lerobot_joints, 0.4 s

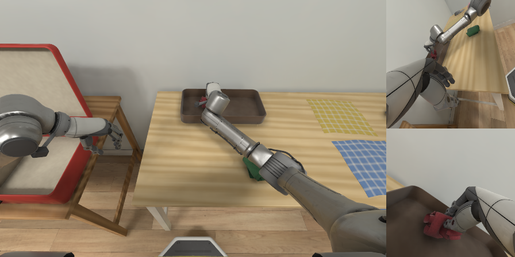R joints 40 13 -40 70 -18 -49 62, 826 -84 898, 46 0 -89, 89 -1 46, 5, tips 16 36 136, 26 56 136, 8 59 137, -12 52 131. L joints 5 68 -6 144 76 -70 0, 432 287 1003, 0 0 -100, -56 83 0, 36, tips 14 -24 135, 25 -77 136, 6 -77 135, -12 -77 131. Torso joints 774. Base. Head 0 50. Camera 132 2 1468, 64 0 -77, 0 -100 0
{"right_j1.pos": 40.1, "right_j2.pos": 13.2, "right_j3.pos": -39.6, "right_j4.pos": 70.0, "right_j5.pos": -17.5, "right_j6.pos": -49.4, "right_j7.pos": 62.2, "right_grip.pos": 5, "right_thumb_x.pos": 16.0, "right_thumb_y.pos": 36.2, "right_thumb_z.pos": 135.7, "right_index_x.pos": 25.7, "right_index_y.pos": 55.9, "right_index_z.pos": 136.3, "right_middle_x.pos": 7.6, "right_middle_y.pos": 59.1, "right_middle_z.pos": 136.5, "right_ring_x.pos": -11.7, "right_ring_y.pos": 52.2, "right_ring_z.pos": 131.2, "left_j1.pos": 4.6, "left_j2.pos": 67.9, "left_j3.pos": -5.7, "left_j4.pos": 144.5, "left_j5.pos": 76.1, "left_j6.pos": -70.3, "left_j7.pos": -0.5, "left_grip.pos": 35, "left_thumb_x.pos": 14.2, "left_thumb_y.pos": -24.3, "left_thumb_z.pos": 134.5, "left_index_x.pos": 25.1, "left_index_y.pos": -76.7, "left_index_z.pos": 135.7, "left_middle_x.pos": 6.4, "left_middle_y.pos": -76.7, "left_middle_z.pos": 135.3, "left_ring_x.pos": -11.6, "left_ring_y.pos": -77.5, "left_ring_z.pos": 131.3, "t1.pos": 774.5, "forward.pos": 0.0, "left.pos": 0.0, "turn_left.pos": 0.0, "pan.pos": 0.1, "tilt.pos": 50.1}

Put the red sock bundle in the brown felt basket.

{"right_j1.pos": 40.2, "right_j2.pos": 13.1, "right_j3.pos": -39.8, "right_j4.pos": 71.4, "right_j5.pos": -10.6, "right_j6.pos": -54.2, "right_j7.pos": 57.8, "right_grip.pos": 0, "right_thumb_x.pos": 19.0, "right_thumb_y.pos": 57.1, "right_thumb_z.pos": 128.7, "right_index_x.pos": 22.4, "right_index_y.pos": 43.5, "right_index_z.pos": 132.1, "right_middle_x.pos": 6.1, "right_middle_y.pos": 52.0, "right_middle_z.pos": 133.5, "right_ring_x.pos": -11.6, "right_ring_y.pos": 52.1, "right_ring_z.pos": 131.7, "left_j1.pos": 4.7, "left_j2.pos": 67.9, "left_j3.pos": -5.7, "left_j4.pos": 144.5, "left_j5.pos": 76.1, "left_j6.pos": -70.3, "left_j7.pos": -0.5, "left_grip.pos": 35, "left_thumb_x.pos": 14.0, "left_thumb_y.pos": -23.6, "left_thumb_z.pos": 133.8, "left_index_x.pos": 25.1, "left_index_y.pos": -76.7, "left_index_z.pos": 135.7, "left_middle_x.pos": 6.3, "left_middle_y.pos": -76.7, "left_middle_z.pos": 135.2, "left_ring_x.pos": -11.6, "left_ring_y.pos": -77.5, "left_ring_z.pos": 131.3, "t1.pos": 774.5, "forward.pos": 0.0, "left.pos": 0.0, "turn_left.pos": 0.0, "pan.pos": 0.1, "tilt.pos": 50.1}
